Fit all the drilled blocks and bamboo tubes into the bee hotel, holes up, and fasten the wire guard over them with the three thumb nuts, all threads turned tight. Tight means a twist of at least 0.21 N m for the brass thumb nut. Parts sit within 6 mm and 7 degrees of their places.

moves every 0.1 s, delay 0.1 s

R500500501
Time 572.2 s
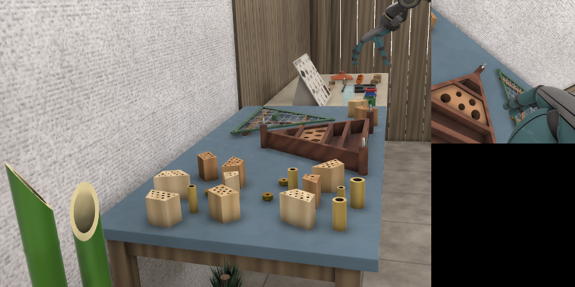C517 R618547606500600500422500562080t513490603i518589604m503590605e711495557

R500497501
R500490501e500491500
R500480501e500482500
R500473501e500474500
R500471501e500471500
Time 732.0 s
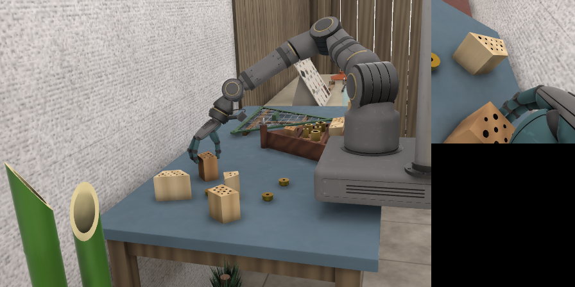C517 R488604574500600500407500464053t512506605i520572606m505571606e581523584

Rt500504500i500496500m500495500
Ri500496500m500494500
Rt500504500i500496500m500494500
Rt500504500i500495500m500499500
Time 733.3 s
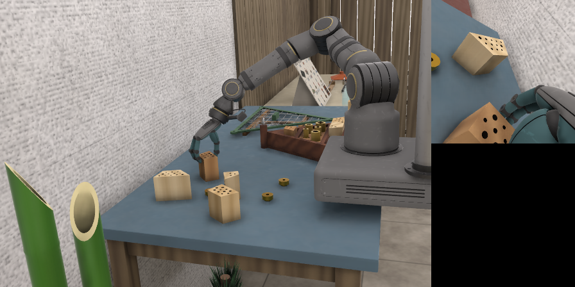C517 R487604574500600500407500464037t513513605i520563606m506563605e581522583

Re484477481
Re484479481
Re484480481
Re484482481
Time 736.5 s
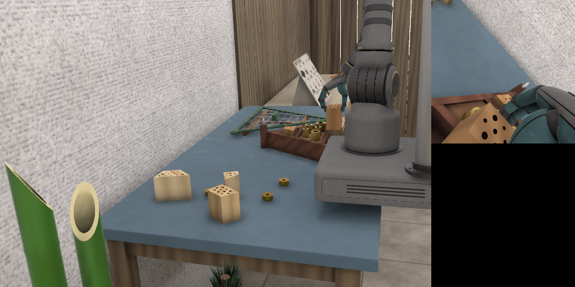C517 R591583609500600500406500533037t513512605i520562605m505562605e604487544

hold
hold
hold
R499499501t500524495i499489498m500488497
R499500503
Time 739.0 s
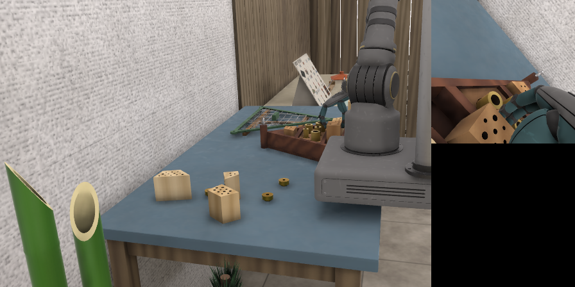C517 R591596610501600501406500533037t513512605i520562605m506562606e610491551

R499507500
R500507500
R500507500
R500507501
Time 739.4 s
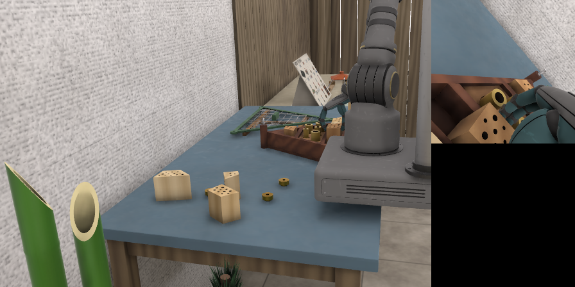C517 R591598610501600501406500533037t513512605i520562605m506562606e611492553

R499507501
R499507501
R499507500
R499506500
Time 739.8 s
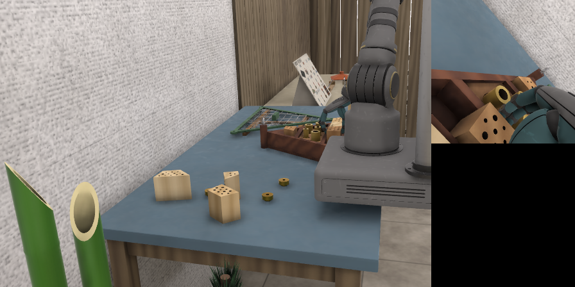C517 R591601610501600501406500533037t513512605i520562605m506562606e612493554

hold
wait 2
R500499500t501516498i499493499m500492498
R500497500t500504500i500498500m500498500
Rt500499500i500501500m500501500
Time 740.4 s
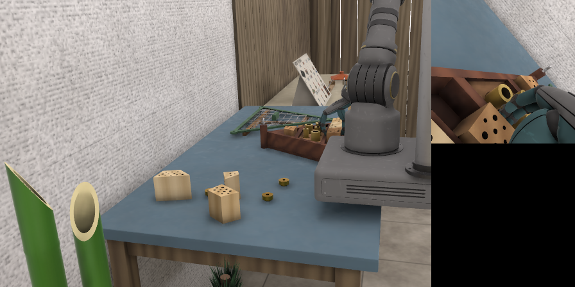C517 R591602610501600501406500533037t513512605i520562605m506562606e613494555

R499495500t500499500i500501500m500501500
R499486500t500498500i500502500m500502500
R496476502500504500500t500500499i500501500m500501500
R483470515500517500500t500496500i500505500m500505500
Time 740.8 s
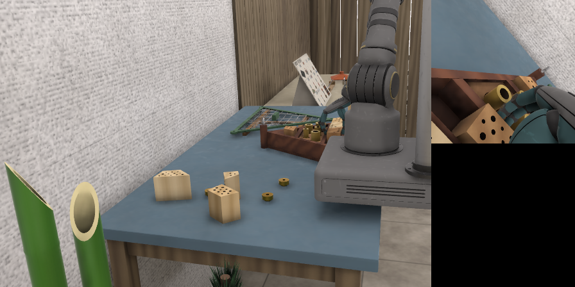C517 R591600610501600501406500533042t513510605i520564606m506564606e612493554

R468471529500532500500t500495500i500507500m500508500
R452479540500545500500t500497500m500506499
R444487541500551501500
R450493532500545501500
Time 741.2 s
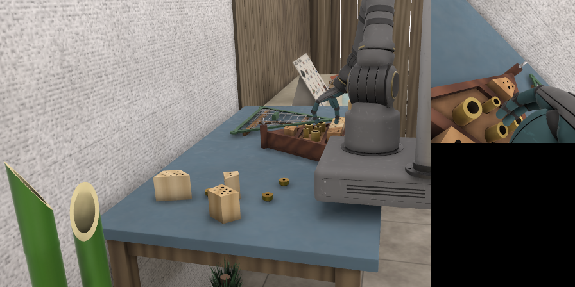C517 R584592616502600501417501556052t513506605i520571606m506571606e605489549

R461497521501535501500t500501500
R471499512501526500500
R476499508501521500500
R478499506500519500500
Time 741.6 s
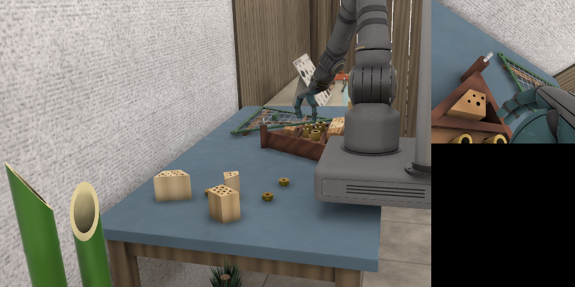C517 R571591624501600500447501585052t513507605i520572606m506572605e599488550

R479499506500518500500
R479500504500517500500
R480500502500517500500
R480499498501517500500
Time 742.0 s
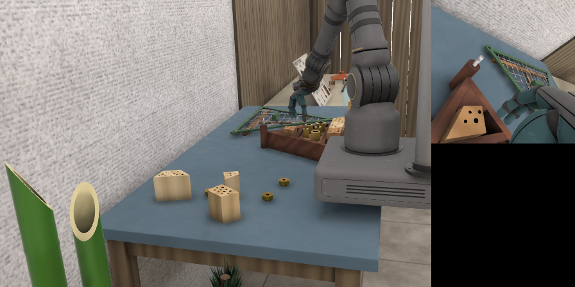C517 R565591626501600499465501594052t513507605i520572606m506572605e590488549

R480499496501516500500
R481499495501516500500
R481498496501516500500e451510478
R481498497501516500500e451514476
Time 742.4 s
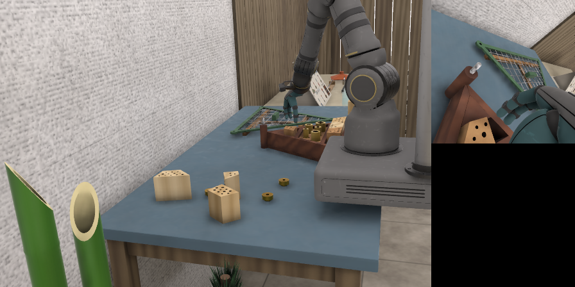C517 R559591625501600499482501598052t513507605i520572606m506572605e575489545

R478498493500519500500e445520468
R471499483500526500500e433534451
R463498473500532499500e425551434
R456497461502537499500
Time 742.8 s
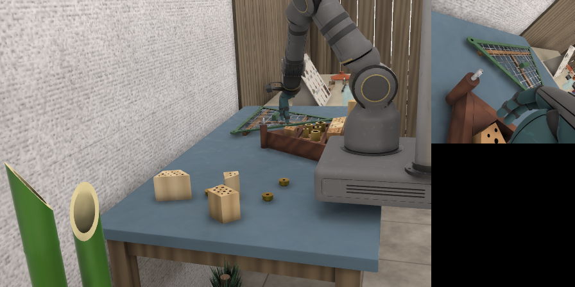C517 R553591623500600498501502600052t513507605i520572606m506572605e559495537

R452495449502541499500
R451496438503542500500
R454497431502541500500
R457499426501539500500
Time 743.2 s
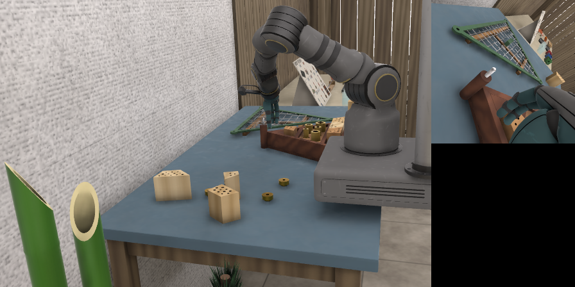C517 R539591609501600498541501591052t513507605i520572606m506572605e540515512

R461500424500536500500
R463501423500534500500
R465501422500532500500e509521470
R467501421499531500500e509518475
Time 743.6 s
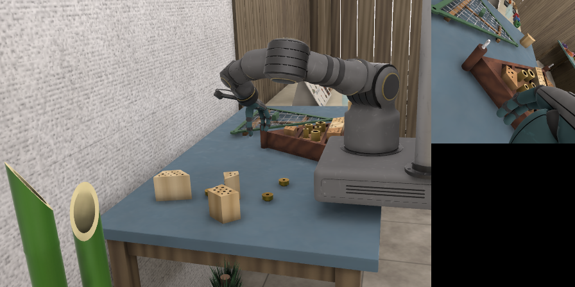C517 R526590587500600500573500569052t513507605i520572606m506572605e539529496

R468501420499530500500e509512480
R469502420498529500500e508508485
R470503420498529500500e506506489
R470505421498528500500e504504493
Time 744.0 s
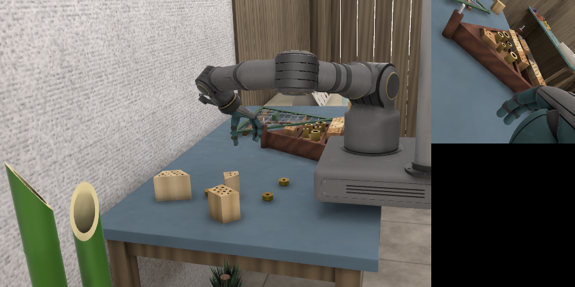C517 R515590560499600501592500539052t513507605i520572606m506572605e543534487

R471508422498527499500e503494499
R476513435498523499500e500488505
R483520454498517500500e498489507
R490520474
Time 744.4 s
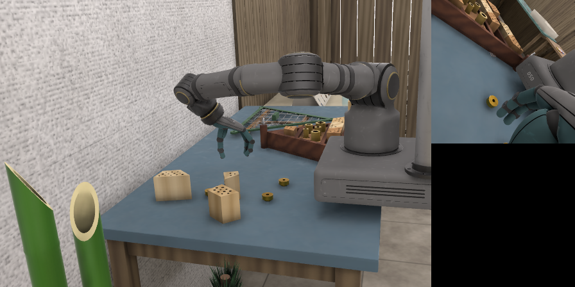C517 R507592539500600502599499515052t513507605i520572606m506572605e544534486

R495515488498505501500
hold
hold
hold
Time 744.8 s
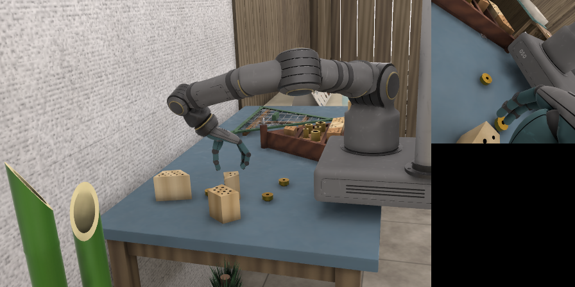C517 R505597532500600501600500507052t513507605i520572606m506572605e543532487

hold
hold
hold
R501500502
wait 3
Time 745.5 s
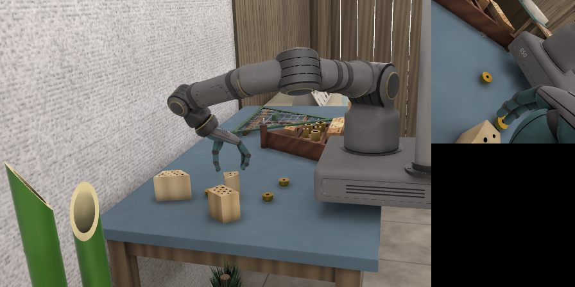C517 R505598532500600500600500506052t513507605i520572606m506572605e543532487

hold
R501506501
R501512502
R502518502
R501519502
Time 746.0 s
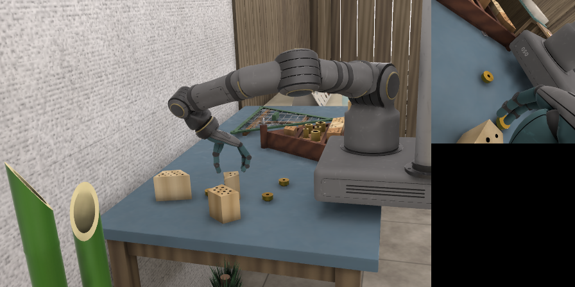C517 R505601532500600500600500506052t513507605i520572606m506572605e543533487

R501514501
hold
R500503501
R500501501
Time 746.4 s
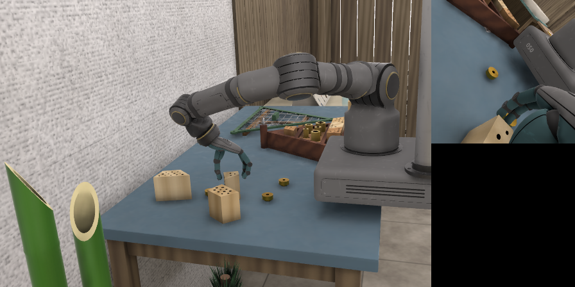C517 R505604532500600500600500506052t513507605i520572606m506572605e542535487

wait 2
Rt500502500i500498500m500497500
Rt500505500i500496500m500495500
hold
Rt500504500i500496500m500495500
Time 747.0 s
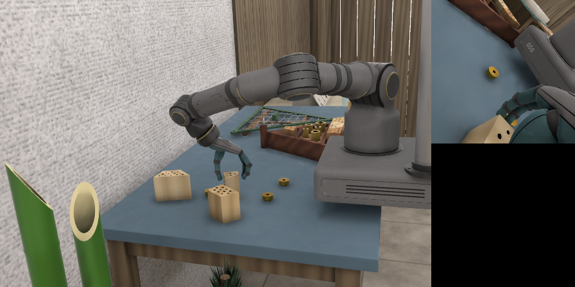C517 R505604532500600500600500506048t513509605i520570606m506569605e542535487

Rt500504500i500495500m500495500
Rt500504500i500495500m500495500
Rt500504500i500495500m500495500
Rt500501500i500494500m500498500
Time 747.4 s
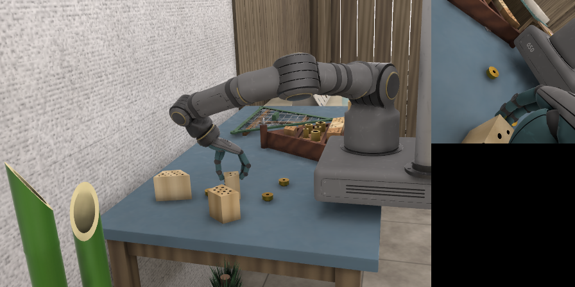C517 R505604532500600500600500506037t513513605i520564606m506563605e542535487

Rt500499500i500497500m499500500
Rt500509499i500496499m499496499
Rt501518496i499494498m499492497
Rt502525494i499491498m500490497
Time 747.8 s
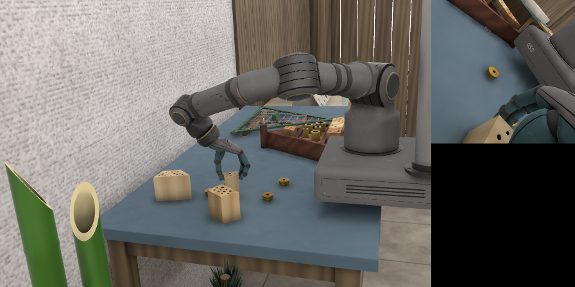C517 R505604532500600500600500506036t513513605i520562606m505562605e542535487

R500498501t502523495i499490498m500490497
R501489505500498500500t502522495i499488498m500489497
R502480512500493500500
R505474531500482500500
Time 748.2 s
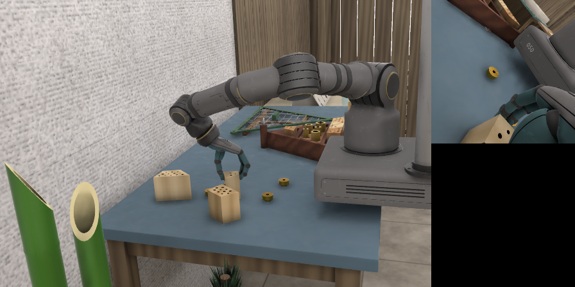C517 R505604533500600500600500507033t513516605i520562605m505562605e542535487

R508474552500470500500
R511478569500460499500e503488502
R514482579500455499500e503488502
R517484583501452499500
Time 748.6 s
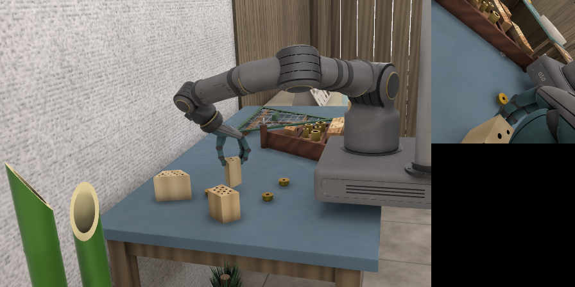C517 R507596545499600499595501531033t513515605i520561606m505562605e543530488

R519486585501450500500
R522486585501449500500
R525486584501447500500
R530486583501446500500
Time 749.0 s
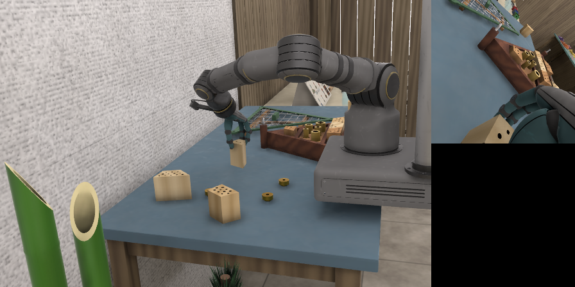C517 R512592570500600499568501573033t513515605i520561606m505562605e544525490

R534486581501444500500
R540486578501443500500
R542487572501443500500
R538488558502452501500
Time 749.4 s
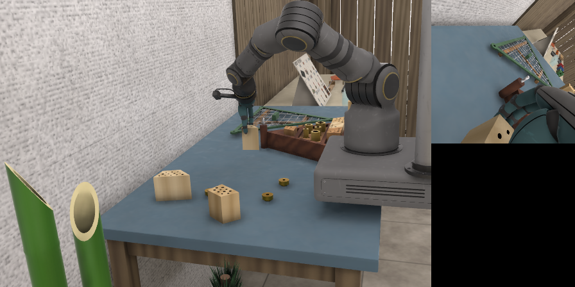C517 R523588597501600498509502600033t513515605i520561606m505562605e552501511

R530489543503463501500
R523490531503473502500
R519491524502478501500e546483542
R519492523501479501500e543489537
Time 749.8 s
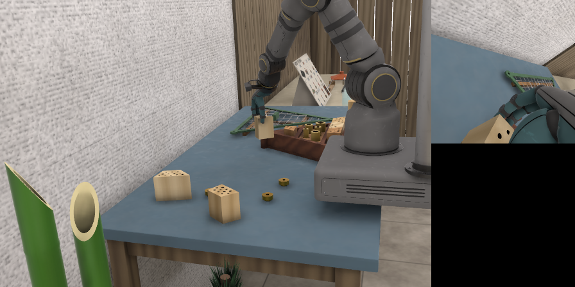C517 R532585610501600499472501596033t513515605i520561606m505562605e565490529

R519492522501479500500
R522491523501478500500
R524491524501477500500
R525491524500475500500
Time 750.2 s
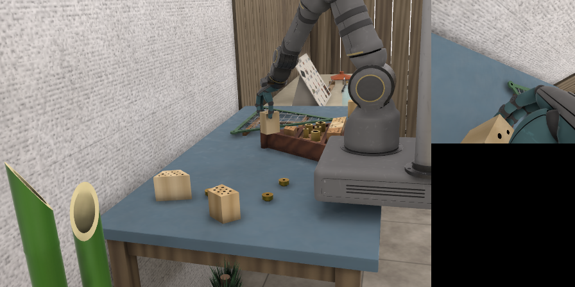C517 R538584616501600500452501588033t513515605i520561606m505562605e578487539

R526491524500474500500
R531492527500470501500
R541491534501462501500
R547494537501458501500
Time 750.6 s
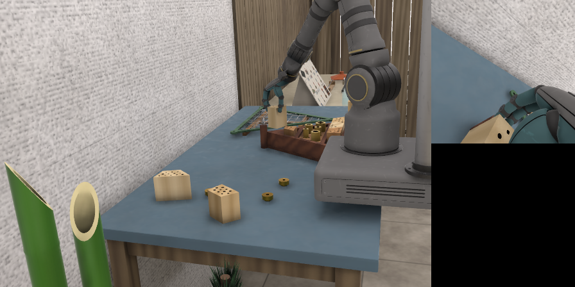C517 R546581623501600499430501572033t513515605i520561606m505562605e584488546

R544499534501463501500
R533504524500473500500
R519505513500485500500
hold
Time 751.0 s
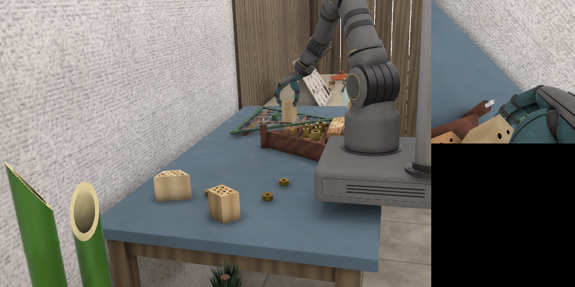C517 R559580634500600500408500540033t513515605i520561606m505562605e587493559

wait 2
R500500500
hold
R499500500
R498502500501500500500
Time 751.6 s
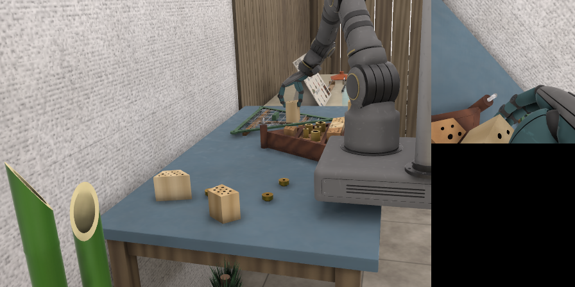C517 R561581635500600500406500534033t513515605i520561606m505562605e588495561

R497504500e496501500
R498506500
R499507500
R499507500
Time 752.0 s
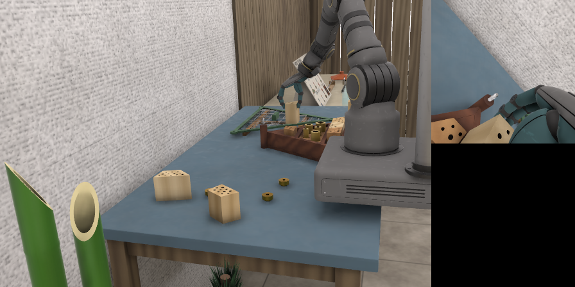C517 R561583635500600501406500534033t513515605i520561606m505562605e587495562

R500507500
R499507500
R500507500
R499508499
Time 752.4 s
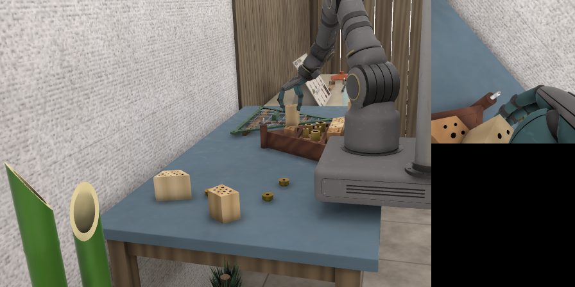C517 R561585635500600501406500534033t513515605i520561606m505562605e587496563

R500508499
R499507500
R500507500
R499507500
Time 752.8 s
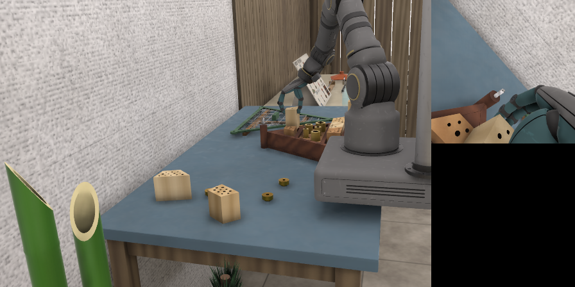C517 R561587635500600501406500534033t513515605i520561606m505562605e587496564

R500508500
R499508500
R499507500
R499507500
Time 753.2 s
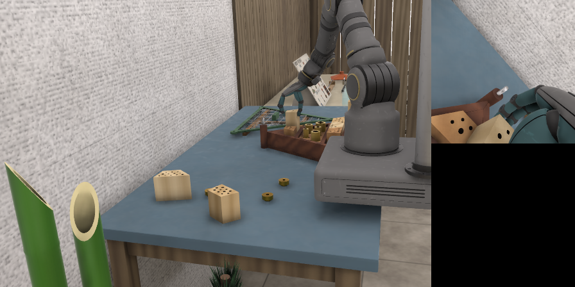C517 R561590635500600501406500534033t513515605i520561606m505562605e587497565

R499507500
R500507500
R500507500
R500507500
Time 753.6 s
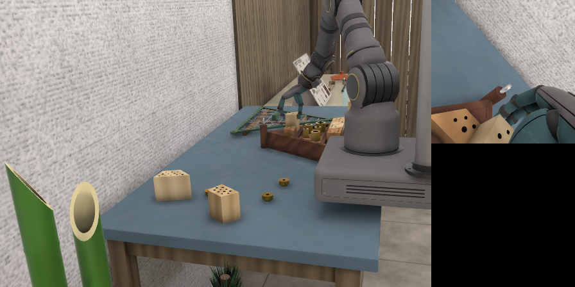C517 R561592635500600501406500534033t513515605i520561606m505562605e587498566

R499508500
R499508500
R499508500
R500507500
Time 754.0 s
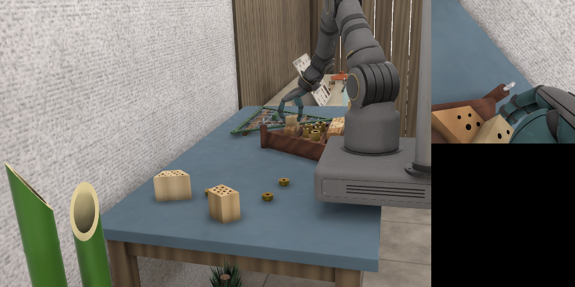C517 R561595635500600501406500534033t513515605i520561606m505562605e587499567

R500507500
R500507500
R499507500
R499507500
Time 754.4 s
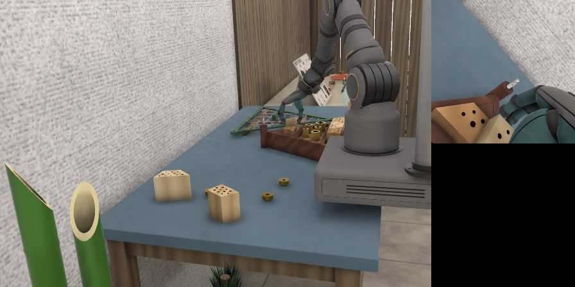C517 R561597635500600501406500534033t513515605i520561606m505562605e587500568

R499507500
R500508500
R500508500t503522494i498488497
R500508500
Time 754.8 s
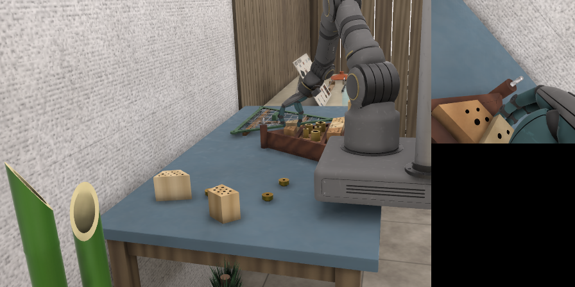C517 R561600635500600501406500534033t513515605i520561606m505561605e587501570

R499507500
R499507500
R499506500
hold
